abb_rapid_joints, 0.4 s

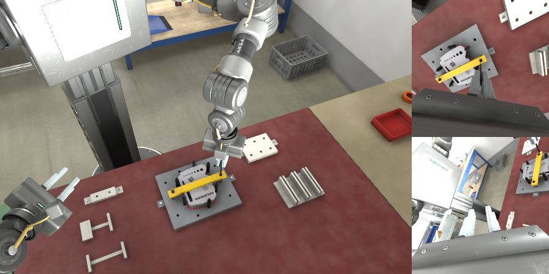R joints 109 45 -134 88 -33 83 -110, 454 -258 307, -57 74 -36, 74 27 -61, 24. L joints 95 13 -111 84 -70 7 106, 564 122 142, 1 -1 -100, 83 56 0, 5. Torso joints 851. Camera 914 -244 911, -47 40 -79, 63 78 2
T_ROB_R: MoveAbsJ [109.3,45.3,-133.6,88.1,-32.9,82.5,-109.9], vmax, fine, tool0;
T_ROB_R: g_MoveTo 24.2;
T_ROB_L: MoveAbsJ [95.4,12.7,-111.5,84.1,-69.9,7.0,106.0], vmax, fine, tool0;
T_ROB_L: g_MoveTo 4.5;
Set_torso [851.3];

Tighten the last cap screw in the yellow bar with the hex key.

T_ROB_R: MoveAbsJ [109.3,45.3,-133.6,88.0,-32.9,82.6,-109.9], vmax, fine, tool0;
T_ROB_L: MoveAbsJ [95.1,12.6,-111.6,83.9,-69.6,6.7,105.7], vmax, fine, tool0;
T_ROB_L: g_MoveTo 0.0;
